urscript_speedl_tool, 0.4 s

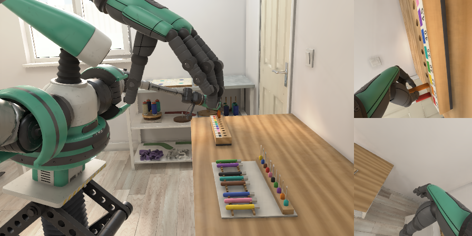R -13 88 410, 0 100 0, 97 0 -26, 96, tips 15 -12 123, 21 106 124, 4 106 125, -13 107 122, -28 104 102. L 199 433 1607, 40 49 77, -89 1 46, 2, tips 16 -35 124, 16 -59 126, 7 -45 62, -10 -43 56, -22 -42 51. Base. Camera 522, -1 28 96, 100 5 0

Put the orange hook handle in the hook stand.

speedl(in_tool([0.000, 0.000, 0.000, 0.00, 0.00, 0.00]), a=5) # right
rq_move(0) # right
set_thumb([0.000, 0.000, 0.000]) # right
set_index([0.000, 0.000, 0.000]) # right
set_middle([0.000, 0.000, 0.000]) # right
set_ring([0.000, 0.000, 0.000]) # right
set_little([0.000, 0.000, 0.000]) # right
speedl(in_tool([0.039, 0.001, 0.024, 0.00, 0.00, 0.00]), a=5) # left
rq_move(255) # left
set_thumb([0.000, 0.000, 0.000]) # left
set_index([0.000, 0.000, 0.000]) # left
set_middle([0.000, 0.000, 0.000]) # left
set_ring([0.000, 0.000, 0.000]) # left
set_little([0.000, 0.000, 0.000]) # left
set_base([0.000, 0.000, 0.000])
